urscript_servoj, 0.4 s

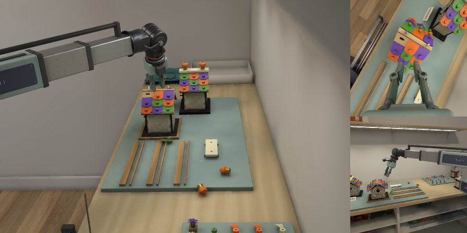R joints 49 93 128 128 23 -77 -83, 629 -527 229, 47 5 -88, 48 -85 21, 24. Torso joints 700. Base. Camera -977 -720 730, 93 8 -36, 6 -100 -5
servoj([0.8499, 1.6266, 0.128, 0.128, 0.4034, -1.3430, -1.4421])
rq_move(191)
set_torso([0.700])
set_base([0.000, 0.000, 0.0000])

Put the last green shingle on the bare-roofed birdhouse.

servoj([0.8889, 1.6094, 0.131, 0.131, 0.4261, -1.3816, -0.8770])
